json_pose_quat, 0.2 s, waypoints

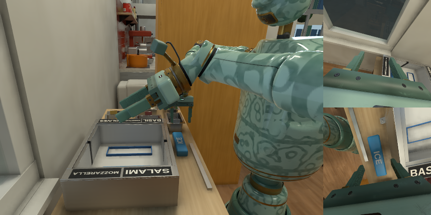R 374 -179 148, -2 17 -99, 99 16 0, 76. L 509 320 383, 85 17 -50, 20 -98 1, 72. Base. Camera 388 729 541, 9 -94 -34, -99 -10 2
{"right": {"position": [0.374, -0.179, 0.148], "rotation": [0.064, -0.644, -0.760, -0.056], "gripper": 0.076}, "left": {"position": [0.509, 0.320, 0.383], "rotation": [0.045, -0.862, -0.088, -0.497], "gripper": 0.072}, "base": [0.000, 0.000, 0.000]}

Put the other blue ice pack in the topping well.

{"right": {"position": [0.373, -0.180, 0.126], "rotation": [0.065, -0.645, -0.760, -0.055]}, "left": {"position": [0.509, 0.320, 0.384]}}
